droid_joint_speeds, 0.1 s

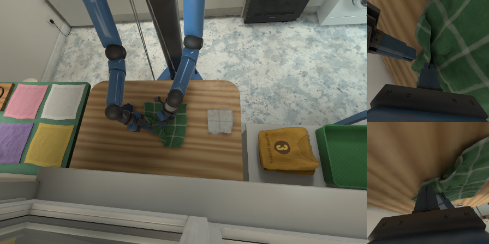R joints -8 22 71 29 -85 -74, 577 -34 177, 6 50 -87, -99 14 1, 4. L joints -12 8 87 24 -67 46, 557 26 169, 36 -47 -81, -50 63 -59, 2. Torso joints 673. Base. Camera 812 276 1028, -31 -14 -94, -8 99 -12

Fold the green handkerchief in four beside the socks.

[-0.05, 0.06, -0.25, 0.00, 0.18, -0.04, 0.92, 0.00, 0.00, 0.00, 0.00, 0.00, 0.00, 0.98, 0.000, 0.000, 0.000, 0.00]
